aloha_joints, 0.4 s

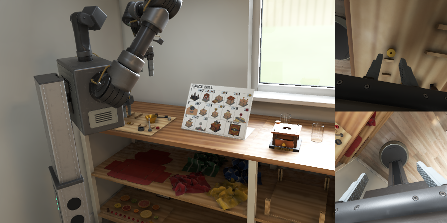R joints 142 7 -89 118 -66 48 -148, 316 -19 468, 0 0 -100, 0 -100 0, 110. L joints 92 74 -115 102 -66 -5 56, 401 533 78, 0 0 -100, 88 48 0, 37. Torso joints 823. Base. Camera -266 -1333 755, 44 84 -33, 87 -48 -6
[1.598, 1.286, -2.015, 1.783, -1.157, -0.079, 0.974, 0.34, 2.483, 0.128, -1.558, 2.059, -1.152, 0.839, -2.586, 1.00, 0.823, 0.000, 0.000, 0.000]

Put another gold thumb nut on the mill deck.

[1.466, 1.225, -2.043, 1.701, -1.005, -0.108, 0.948, 0.34, 2.470, 0.126, -1.556, 2.076, -1.145, 0.820, -2.567, 1.00, 0.830, 0.000, 0.000, 0.000]
